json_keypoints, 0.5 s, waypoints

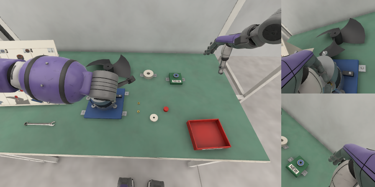R 527 -265 209, 0 0 -100, 97 23 0, 96, tips 15 -12 123, 21 106 124, 4 106 125, -13 107 122. L 387 158 93, 0 -8 -100, -74 -67 6, 0, tips 17 -34 106, 19 -55 108, 6 -44 63, -10 -42 56. Base. Head 4 55. Camera 114 5 537, 57 4 -82, 8 -100 0
{"right": {"points": [527.3, -265.4, 329.5, 471.0, -278.4, 209.4, 584.0, -252.2, 209.6], "thumb": [15.0, -12.1, 123.0], "index": [21.1, 105.7, 124.2], "middle": [3.9, 106.4, 125.3], "ring": [-12.6, 106.8, 121.6]}, "left": {"points": [387.7, 167.4, 212.1, 379.7, 150.8, 93.1, 394.6, 164.2, 92.0], "thumb": [17.3, -34.5, 106.3], "index": [18.7, -54.7, 107.8], "middle": [6.5, -44.5, 62.7], "ring": [-9.9, -42.2, 56.2]}, "base": [0.0, 0.0, 0.000], "head": [0.075, 0.962]}

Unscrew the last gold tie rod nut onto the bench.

{"right": {"points": [527.5, -265.4, 329.1, 471.1, -278.3, 209.0, 584.1, -252.1, 209.2], "thumb": [14.9, -12.0, 123.1], "index": [21.1, 105.6, 124.2], "middle": [3.9, 106.3, 125.3], "ring": [-12.6, 106.7, 121.6]}, "left": {"points": [379.5, 163.1, 212.2, 382.5, 146.3, 93.0, 386.7, 165.8, 92.1], "thumb": [17.6, -40.4, 103.2], "index": [19.8, -48.5, 104.4]}, "base": [0.0, -0.1, 0.000]}
